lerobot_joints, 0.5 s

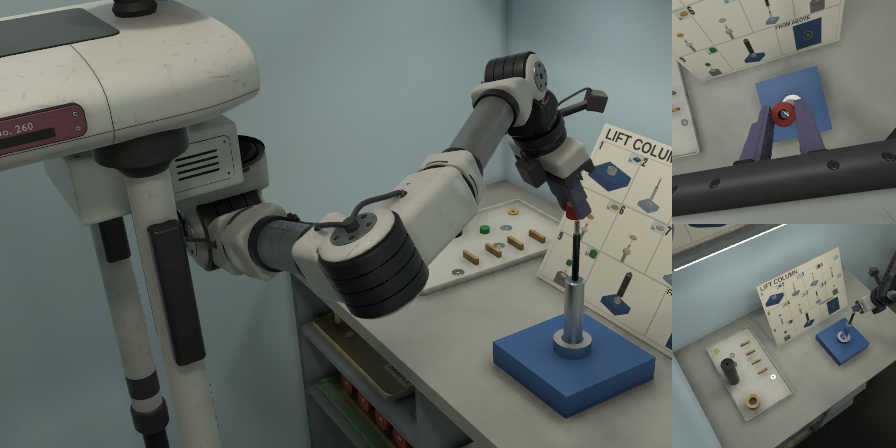R joints 90 101 -69 119 -85 80 36, 684 -193 284, 45 -2 -89, -6 -100 0, 23. Torso joints 613. Base. Camera -106 -1036 819, 40 81 -43, 87 -48 -8
{"j1.pos": 90.3, "j2.pos": 101.3, "j3.pos": -69.2, "j4.pos": 119.1, "j5.pos": -85.4, "j6.pos": 80.1, "j7.pos": 36.3, "grip.pos": 21, "t1.pos": 613.1, "forward.pos": 0.0, "left.pos": 0.0, "turn_left.pos": 0.0}

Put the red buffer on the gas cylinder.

{"j1.pos": 89.7, "j2.pos": 100.1, "j3.pos": -71.7, "j4.pos": 119.7, "j5.pos": -87.9, "j6.pos": 78.5, "j7.pos": 36.9, "grip.pos": 19, "t1.pos": 613.1, "forward.pos": -0.1, "left.pos": 0.0, "turn_left.pos": 0.0}
